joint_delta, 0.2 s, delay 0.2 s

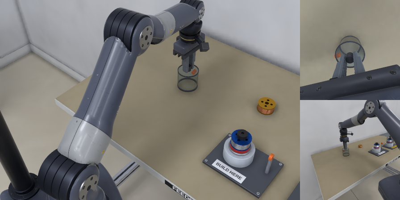R joints -32 54 48 0 76 103, 569 324 99, 1 1 -100, -94 -33 -1, 18. Torso joints 516. Base. Camera 49 -527 891, 29 66 -69, 90 -43 -4

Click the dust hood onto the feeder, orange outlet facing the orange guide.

R552414563498523665483 B500500500
